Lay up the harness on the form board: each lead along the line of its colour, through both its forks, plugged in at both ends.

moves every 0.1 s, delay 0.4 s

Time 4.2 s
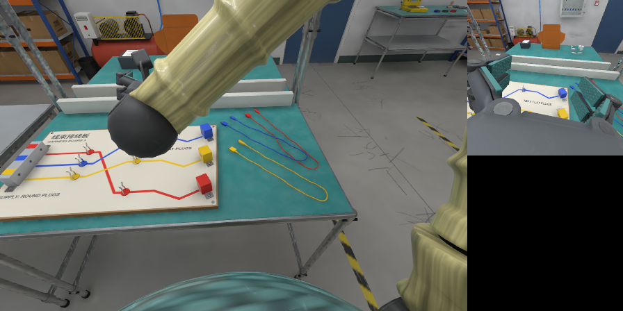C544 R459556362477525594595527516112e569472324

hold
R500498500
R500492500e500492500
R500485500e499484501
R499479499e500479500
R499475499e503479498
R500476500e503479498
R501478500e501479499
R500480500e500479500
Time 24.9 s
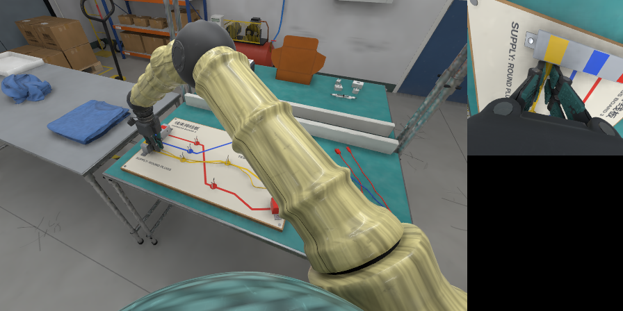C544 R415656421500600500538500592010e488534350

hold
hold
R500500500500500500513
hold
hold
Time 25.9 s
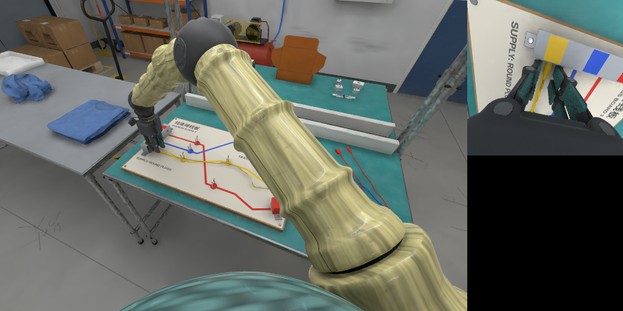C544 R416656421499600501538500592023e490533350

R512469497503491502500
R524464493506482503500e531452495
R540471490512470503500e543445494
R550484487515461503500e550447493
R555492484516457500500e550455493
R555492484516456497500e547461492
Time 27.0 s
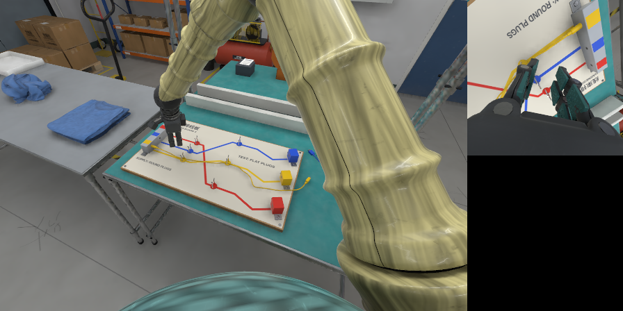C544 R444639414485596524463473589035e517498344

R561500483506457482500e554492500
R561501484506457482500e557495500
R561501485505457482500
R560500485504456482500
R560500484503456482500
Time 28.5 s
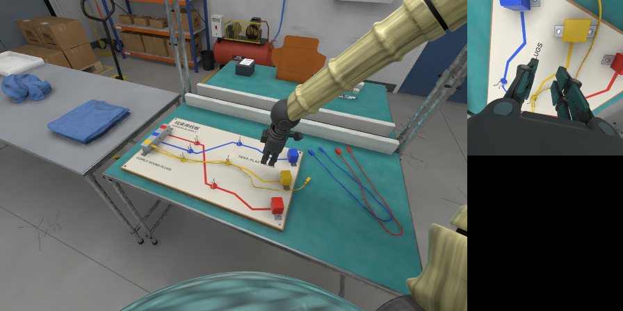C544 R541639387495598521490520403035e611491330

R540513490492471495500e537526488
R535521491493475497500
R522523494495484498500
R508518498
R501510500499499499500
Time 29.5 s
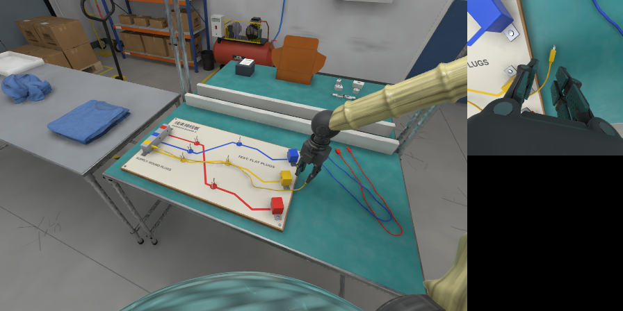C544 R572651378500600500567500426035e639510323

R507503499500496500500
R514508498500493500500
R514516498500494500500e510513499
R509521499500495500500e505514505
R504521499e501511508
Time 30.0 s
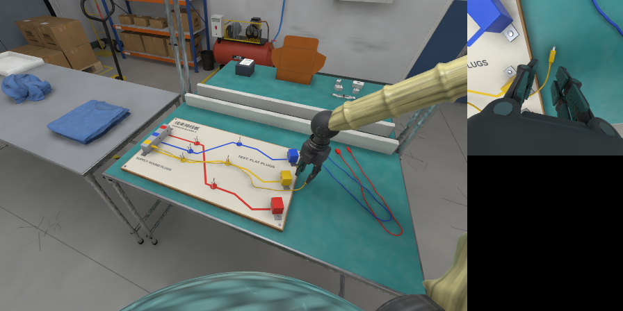C544 R573652378500600500569500428035e640511322

R502517498e499508508
R503509496
R506503494
R507500493
R506499493
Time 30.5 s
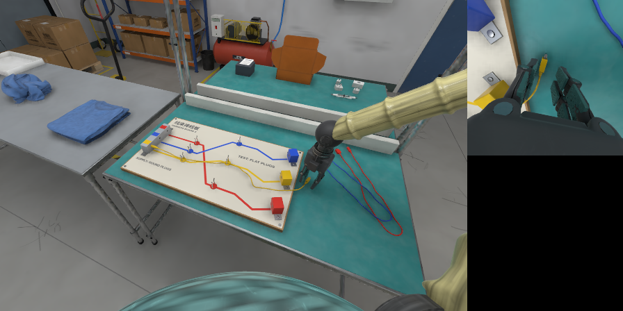C544 R577661377500600500574500433035e643516324

R500493497
R494488501
R491487502
R492490502
R495494502
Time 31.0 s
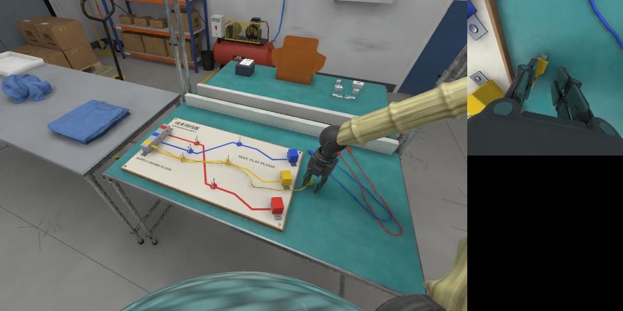C544 R580661375500600500574500433035e644517322

hold
hold
hold
hold
R498502502500502500494e499503503
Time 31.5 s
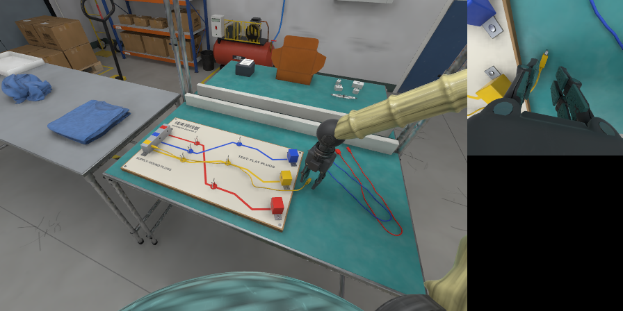C544 R577657376500600500574500433035e643514322

R497506505500504500500e496505508
R497512506500504500500e493506512
R497515504500504500500e493507513
R500513498500507500500e497505507
R504509492500512500500e500501501
R507504486501517500500e503497494
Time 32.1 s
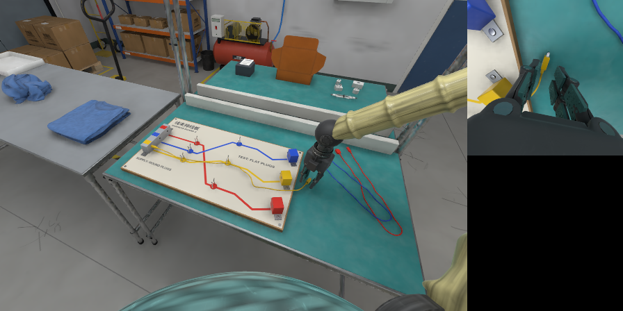C544 R576660377500600500571500430029e641516325

R508501484501520500500e504494491
R508499483500522500500e505494490
R508499484499521500500e505495490
R505498491499513500500e503496494
R501496499500505500500e500498498
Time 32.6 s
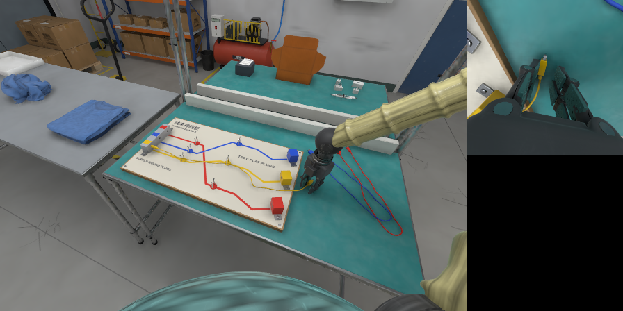C544 R579665373500600501551500414029e641516325

R498495506500502499500e498498501
R496496509e497500503
R496497509e497500504
R497499508e497500504
R497500508e497501505
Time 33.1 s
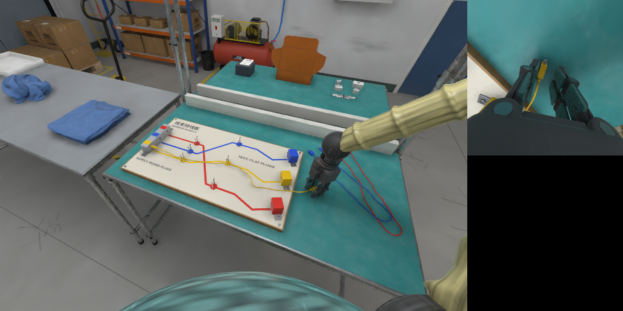C544 R581663370500600500531500405029e643514322

R497500508e497501504
R497499508e497501504
R497498507e498500503
R498493502e500497498
R499488495e503493491
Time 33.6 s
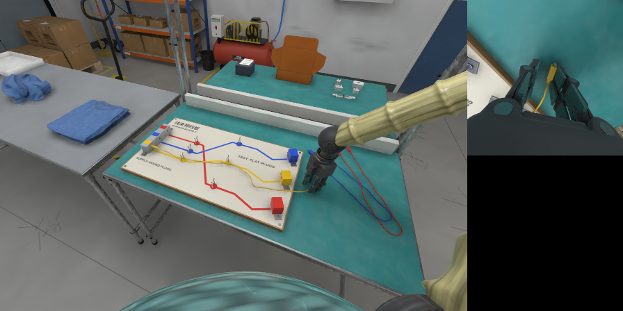C544 R579663374501600500531500405029e641514324

R498487491
R498490491
R499495496
hold
hold
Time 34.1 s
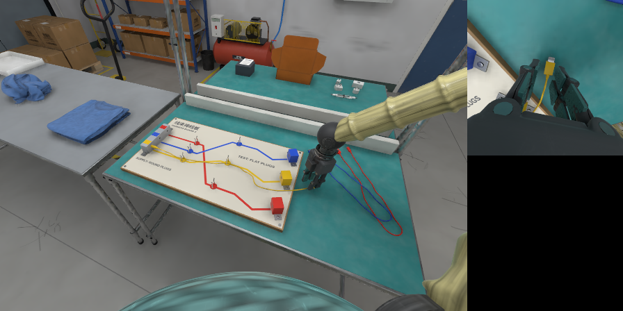C544 R578658374500600500531500405029e641512322

R499499499
hold
hold
hold
R498504500500497500500
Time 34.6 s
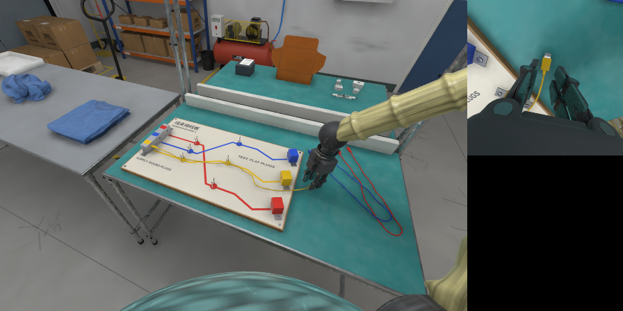C544 R578657373500600500531500405029e641511321

R497508499500494500500
R497513499500494500500
R498515499500495500500
R499513500
R499508500
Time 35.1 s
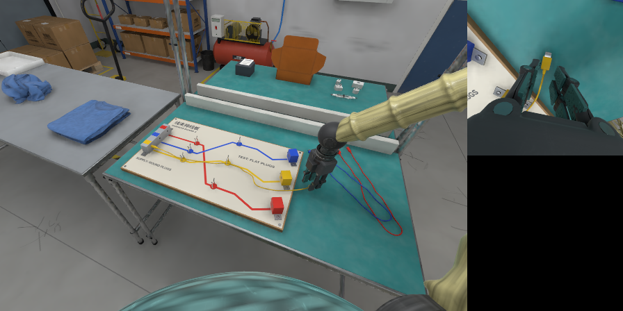C544 R578658373500600500534500406029e641511322

R499503500e503505501
Re505503498
R500500499
hold
R499500500500500500470
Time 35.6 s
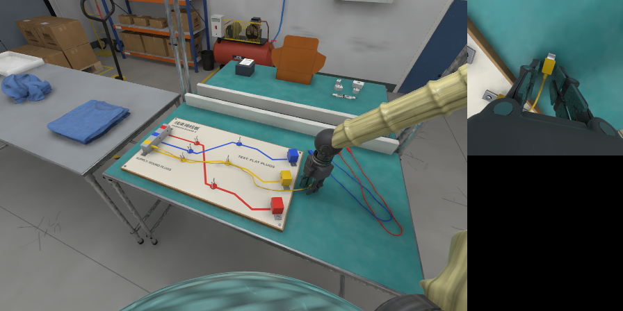C544 R577665373501600500540500408029e639515326

hold
hold
hold
R500499499
hold
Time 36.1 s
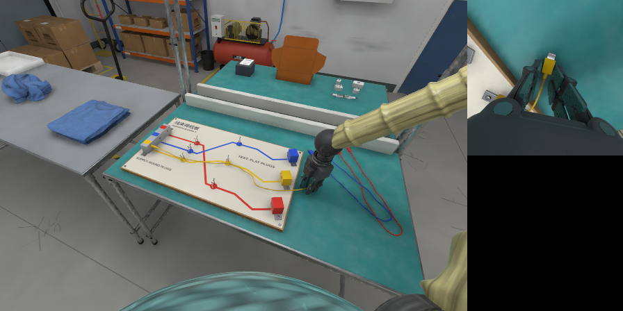C544 R577665373500600500540500408016e640515326

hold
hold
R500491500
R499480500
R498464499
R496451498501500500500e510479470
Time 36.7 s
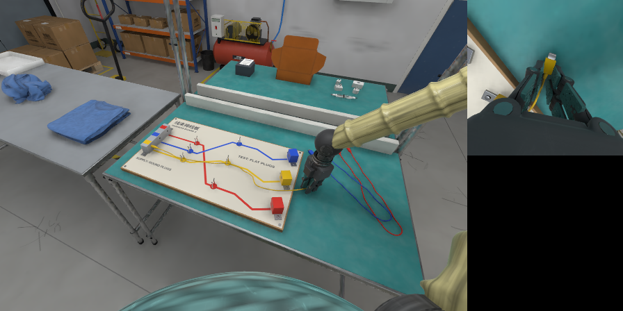C544 R577665372500600500539500408016e640515326

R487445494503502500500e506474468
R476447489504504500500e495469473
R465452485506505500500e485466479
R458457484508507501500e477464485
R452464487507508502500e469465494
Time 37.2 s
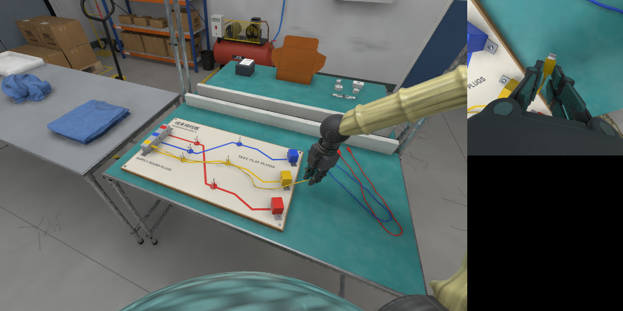C544 R574644372500600503538503408017e643505313

R448472493506508502500e462470505
R444487505503508503500e455480523
R444502515499507503500e451491538
R451519521496507502500e452505548
R463531522495508501500
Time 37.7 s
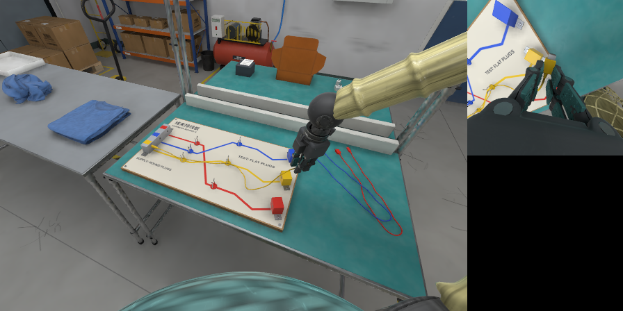C544 R552622365500599516526516405016e628486308

R481540518494507499500
R496546513493506497500e472525542
R504547509493506496500e478528537
R508543508494505496500e482526531
R512532505497503497500e491520520
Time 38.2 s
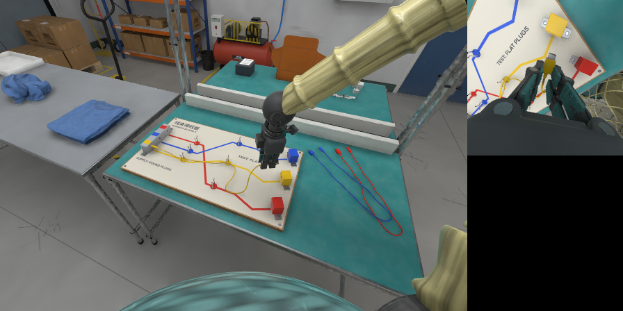C544 R530633374502600509512509401016e602488331

R515521502e500512509
R514512500500501499500e504507503
R509507499
hold
R500501500
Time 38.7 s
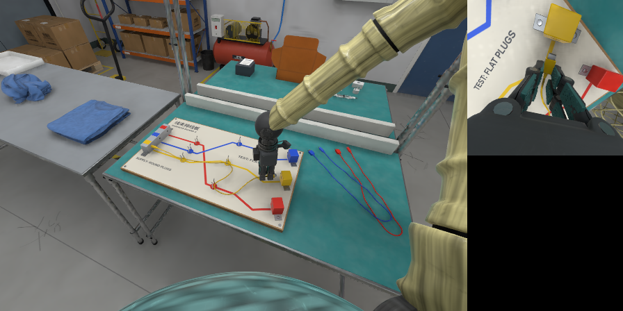C544 R534653378508600500505500400016e595499344

hold
hold
hold
hold
R501499500499500503500
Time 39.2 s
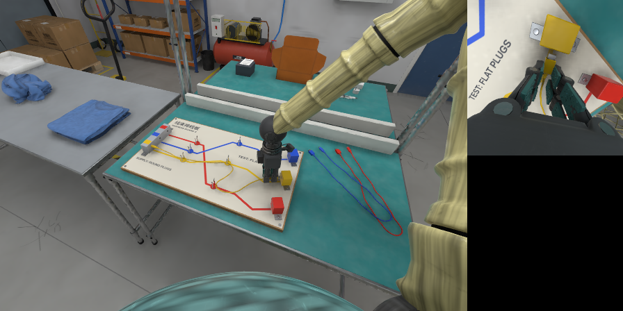C544 R537655378509600500504500400016e596501346

R502498501498500507500
R503498501497500508500
R503498501496499508500
R501498500497499506500
R500499500
R500500500500500501500
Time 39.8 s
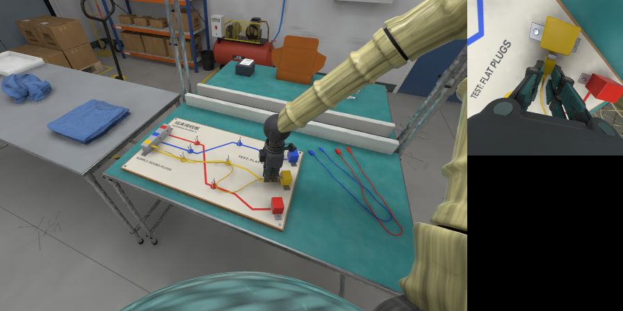C544 R538655378502600498504498400016e602503345

hold
hold
hold
hold
R499499500
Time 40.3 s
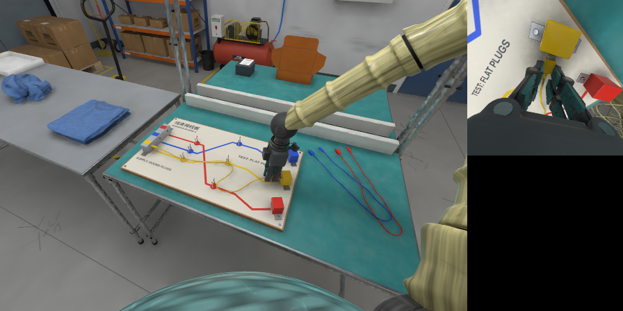C544 R539655378495600494505495400016e613508343

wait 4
R500500500500501500500
R502500500
R505500500
R506499500
R506499500
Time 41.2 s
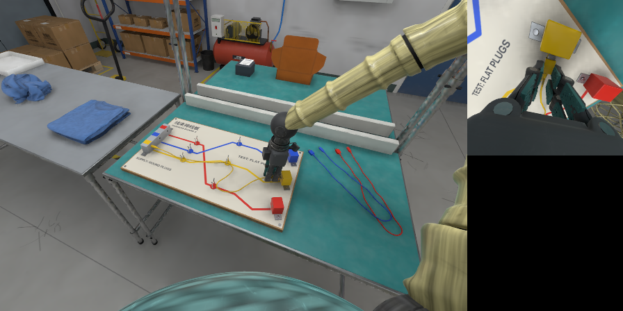C544 R539655378495600494506495400016e613508342

R507499500
R508499500
hold
hold
R501500500
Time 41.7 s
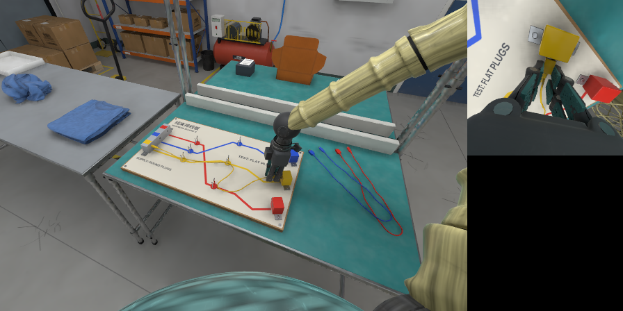C544 R541655378494600494505495400016e616509341

R498500500
hold
hold
R499499500500500500513
R498499500
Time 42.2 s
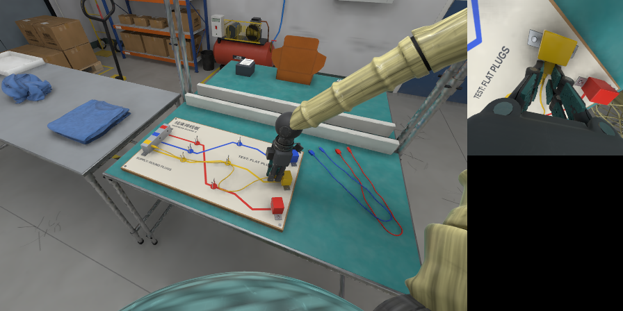C544 R542655378494600494505495400016e616508341

hold
hold
hold
R501500499
hold
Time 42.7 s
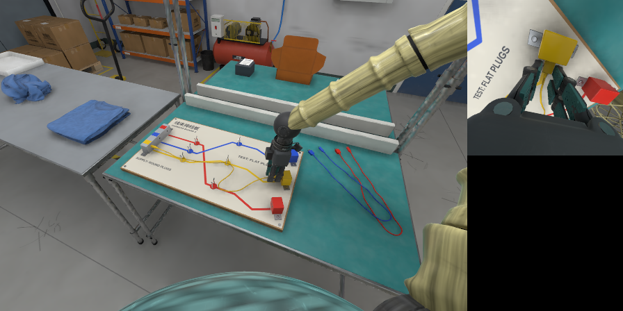C544 R541655379495600494505495400029e614508342

hold
hold
R499491500500500500507
R501481501501498500500e509494490
R510471507504489499500e519491481
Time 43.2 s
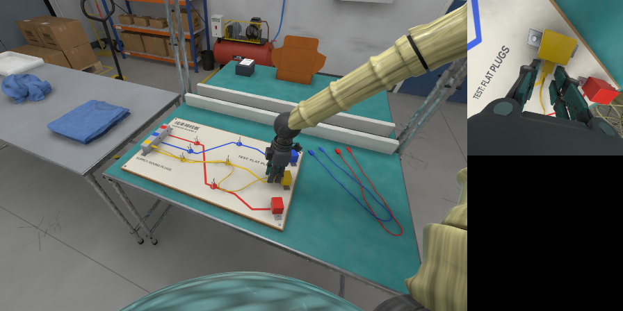C544 R541655378495600494505495400029e614508341

R522467515508479498500e527490473
R533475523512469496500e529495473
R540487529515461494500e529501476
R543493532514457492500e528505479
R543494532512457490500e526508482
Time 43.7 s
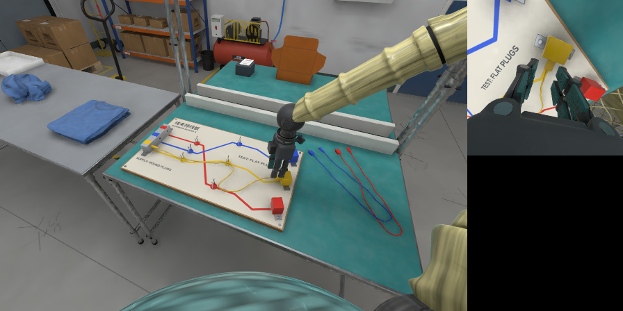C544 R546643382497600500521501402036e622504333

R540497529507460490500e523511487
R537501526502463491500e519515492
R535503525498466492500e521523495
R532504523495469493500e527535497
R530505521493470495500e531547498
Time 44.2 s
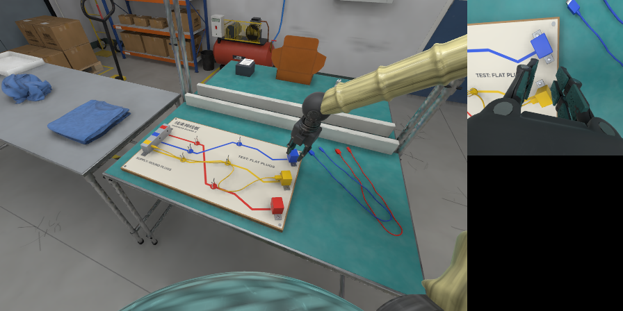C544 R566639397501598520580512441036e635507324

R530507521492470496500e529552500
R531511521492469498500e517542505
R531515521491469499500e504526510
R521523516494477499500e496518514
R510532508497488499500
